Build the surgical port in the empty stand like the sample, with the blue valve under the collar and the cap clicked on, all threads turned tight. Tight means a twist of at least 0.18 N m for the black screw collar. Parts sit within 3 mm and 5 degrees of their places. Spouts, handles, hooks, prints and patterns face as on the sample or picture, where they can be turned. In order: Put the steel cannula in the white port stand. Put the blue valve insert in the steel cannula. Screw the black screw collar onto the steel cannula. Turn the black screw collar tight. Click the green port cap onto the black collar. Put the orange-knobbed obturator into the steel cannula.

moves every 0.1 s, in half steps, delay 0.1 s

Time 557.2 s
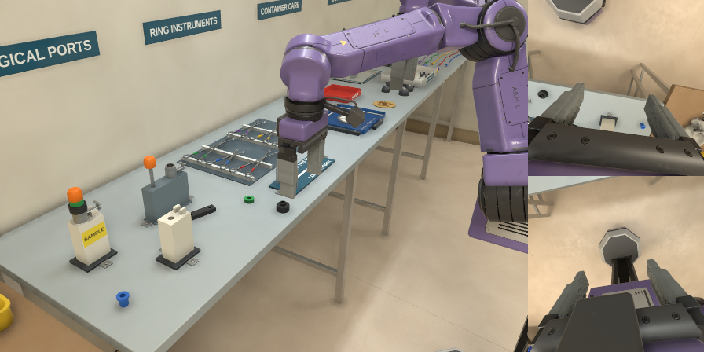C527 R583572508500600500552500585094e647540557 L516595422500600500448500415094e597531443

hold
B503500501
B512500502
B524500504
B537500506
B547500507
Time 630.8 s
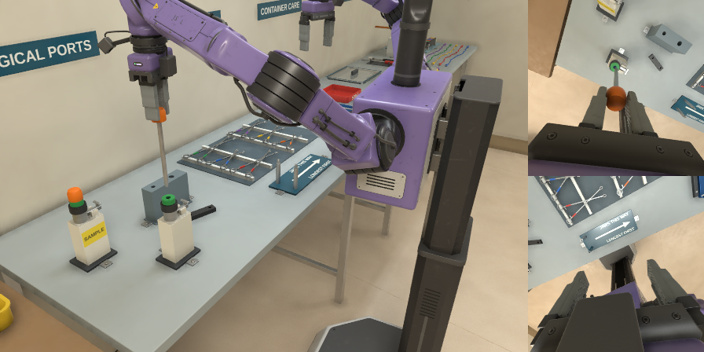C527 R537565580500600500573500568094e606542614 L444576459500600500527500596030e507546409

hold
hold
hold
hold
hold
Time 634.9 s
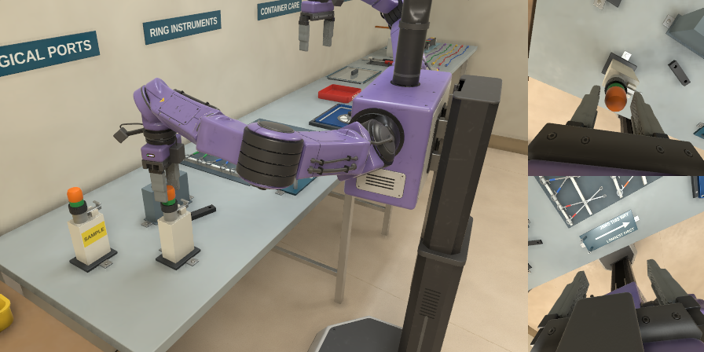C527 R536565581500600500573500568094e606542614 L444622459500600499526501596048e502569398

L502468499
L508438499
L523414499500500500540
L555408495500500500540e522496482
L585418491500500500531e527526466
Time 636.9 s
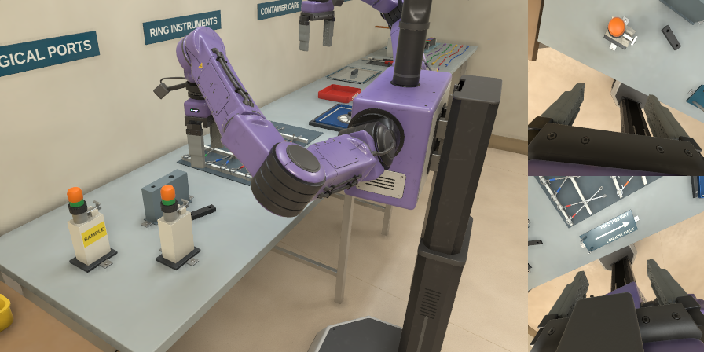C527 R536565581500600500573500568094e606542614 L469598456500600500526500596093e509576391

done
